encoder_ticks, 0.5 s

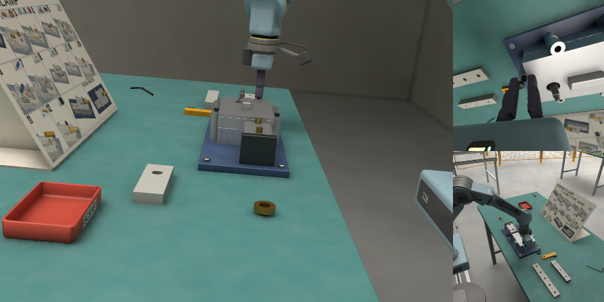R joints 43 35 26 101 -35 57 -20, 524 -221 91, 0 0 -100, 7 100 0, 16. Torso joints 506. Base. Camera 571 902 317, 1 -95 -31, -100 -4 8
2541,2448,2342,3193,1651,2694,1824,16,506,0,0,2048

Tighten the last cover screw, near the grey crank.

2657,2482,2505,3203,1512,2738,1185,16,506,0,0,2048
